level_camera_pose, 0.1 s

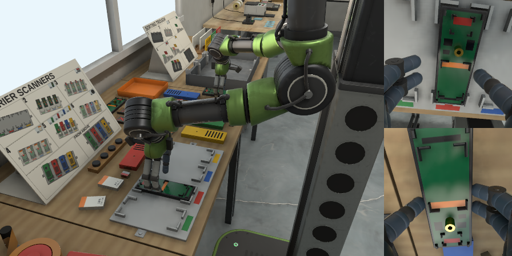R 128 576 1270, 0 100 0, -30 0 -95, 54, tips 0 -36 145, 12 35 146, -12 35 146. L -88 562 669, 2 100 -1, 30 1 95, 62, tips 0 40 145, 12 -40 146, -12 -39 147. Base. Camera 623, 0 52 86, 100 0 0
R532644567500600500470500405054t500500500i500500500m500500500 L478640417502600499530501595062t500500500i500500500m500500500 B500500500

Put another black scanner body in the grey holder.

R527639553500600500469500405039t500509499i500493499m500492499 L478632406501600499521501598068t500503500i500498500m500497500
